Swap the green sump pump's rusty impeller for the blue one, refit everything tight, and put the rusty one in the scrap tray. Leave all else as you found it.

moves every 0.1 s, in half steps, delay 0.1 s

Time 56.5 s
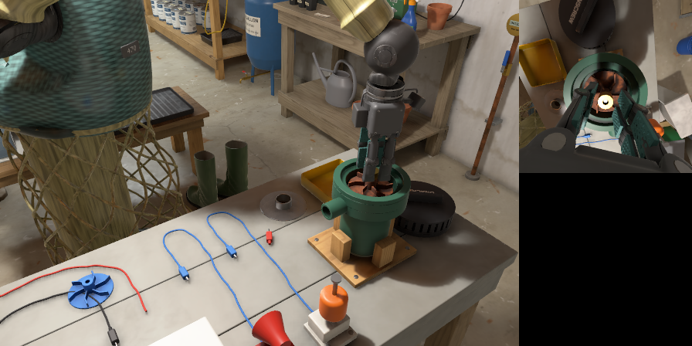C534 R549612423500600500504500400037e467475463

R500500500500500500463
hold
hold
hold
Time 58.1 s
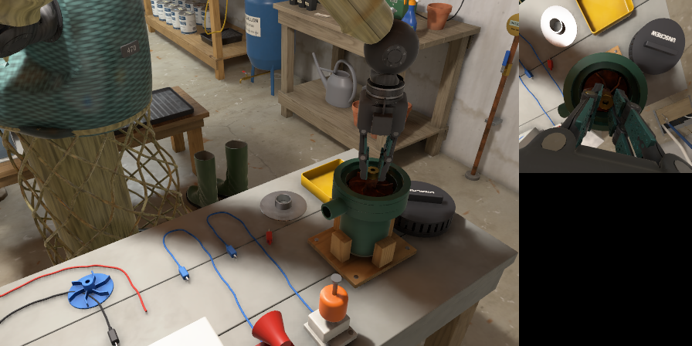C534 R549612423500600499599500489021e461474438

R498498500500392500500
R498498500500392500500
R500500500500392502500e480528426
R500500500500392502500
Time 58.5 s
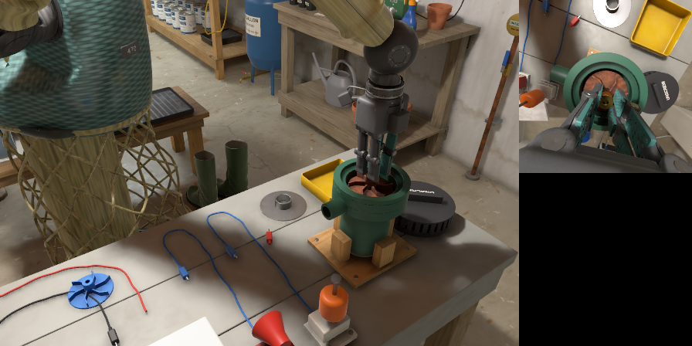C534 R549612423500600499575500566021e457478423

R500500500502392502500
R498500500502392502500e482534436
R498500500500392500500
R498500500500390500500e484538442
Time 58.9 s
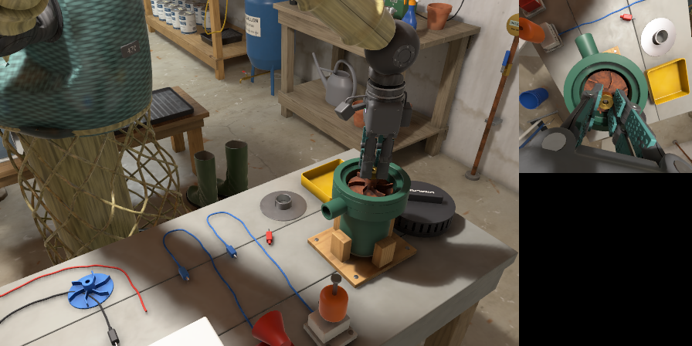C534 R549612423500600500512500599021e453485408

R498500500500392500500
R498500500500392502500
R500500500500392502500e487542456
R500500500500392502500
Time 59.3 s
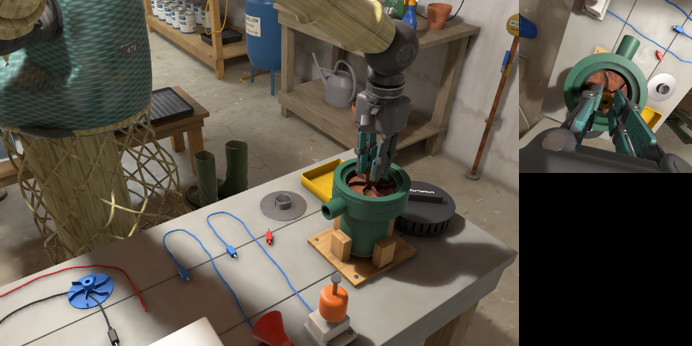C534 R549612423500600499427501568021e450492398

R498500500502392500500
R498500500502394500500e491538465
R498500500500396502500
R498500500500396500500e492534473
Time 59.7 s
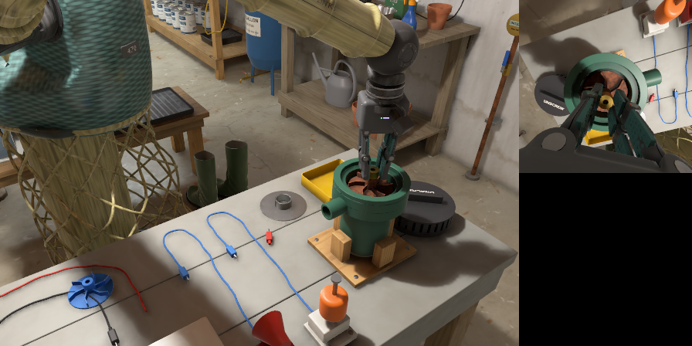C534 R549612423500600500400500503021e447501389

R500500500500396500500
R500500500500396502500e495534478
R498500500498396500500
R498500500500396500500e494530481
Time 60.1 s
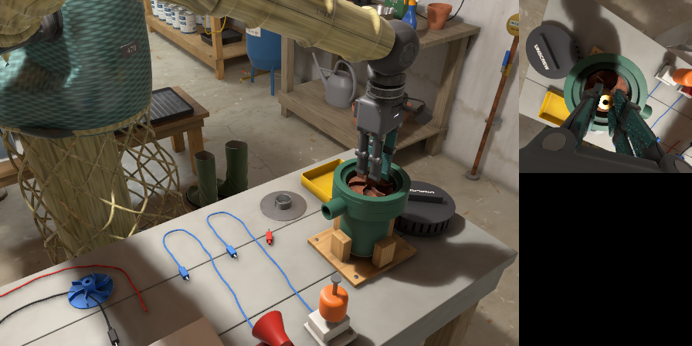C534 R549612423500600500435500424021e446508384

R498500500500398500500
R498500500500408500500e498524488
R500500500498424502500
R500500500498454500500
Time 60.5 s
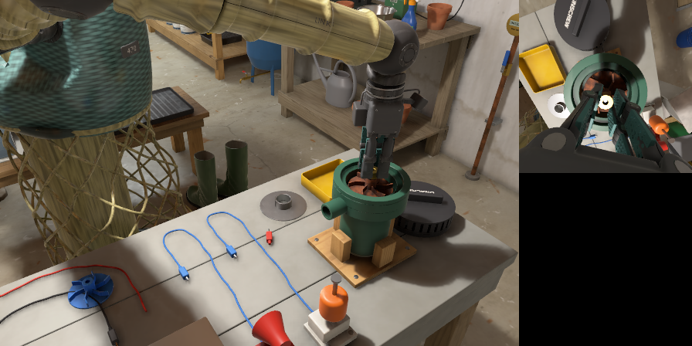C534 R549612423500600500503500400021e445514380

R498500500500484500500
hold
hold
R498500500500502500516
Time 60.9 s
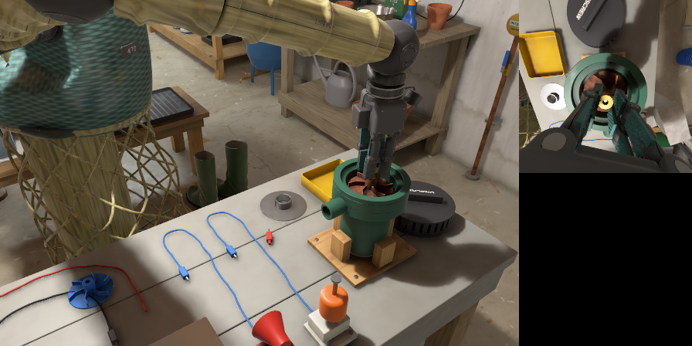C534 R549612423500600500517500401021e444515380

hold
hold
R501500504
R501500504500518500500e504502501
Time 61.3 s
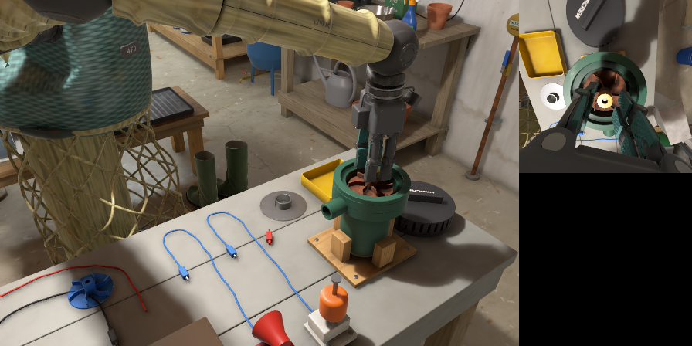C534 R549612423500600500516500401037e444514380

R500500502500554500500
R500500500500582500500
R500498502500596500500e511452530
R498498502500602500500
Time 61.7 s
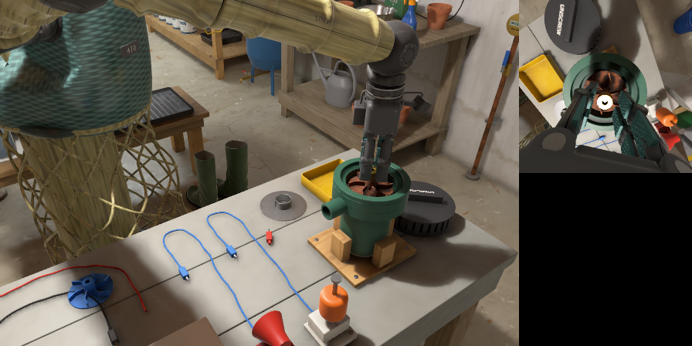C534 R549612423500600500471500404037e445512381

R500498502500604500500
R500500500500604500500
R500498498500608500500
R498498502500608500500e508466529
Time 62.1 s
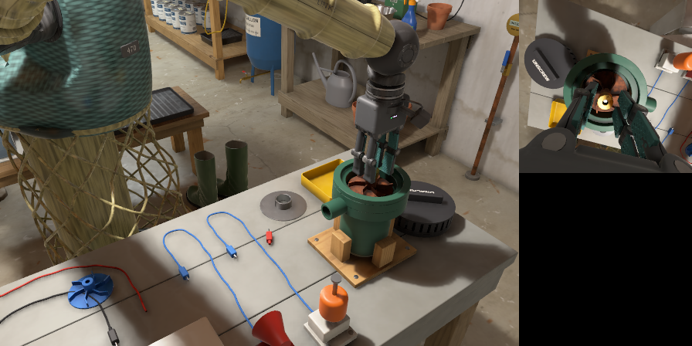C534 R549612423500600500411500454037e447502389

R500498502500608500500
R500500500500610500500
R500498500500610500500e510464539
R500498502500608500500
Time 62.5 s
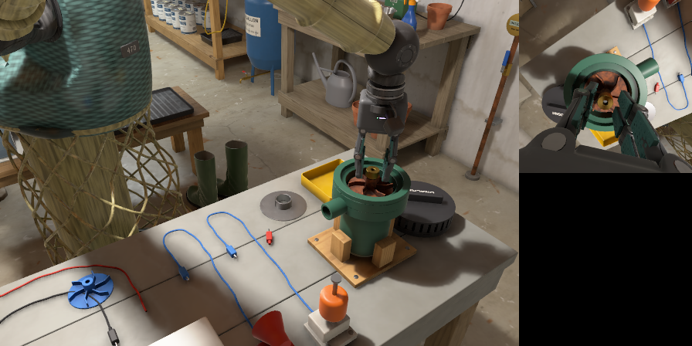C534 R549612423500600500407500536037e449494396

R500498500500608500500
R500498500500608500500
R500500502500608500500e515468550
R500500502500608500500
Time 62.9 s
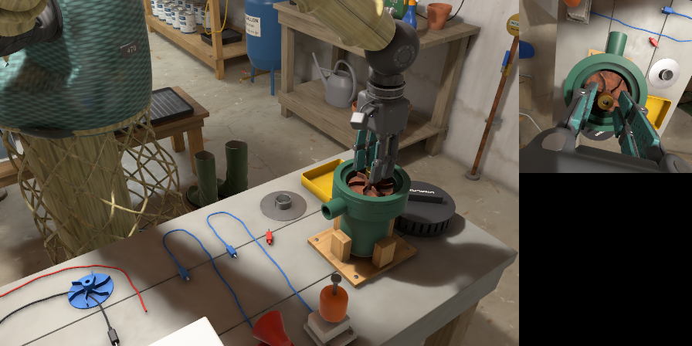C534 R549612423500600500463500593037e452486407

R498500500500610500500
R500498500500610500500
R500498502500608500500e517476562
R500498500500608500500
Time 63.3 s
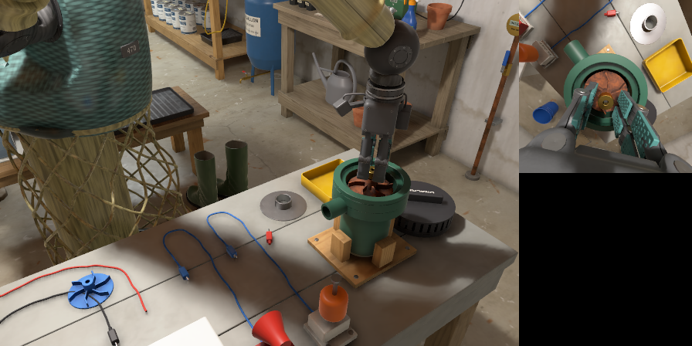C534 R549612423500600500545500589037e456479420

R498500500500608500500
R500500502500606500500e518484568
R500498502500598500500e515490554
R500500500500594500500e512494547
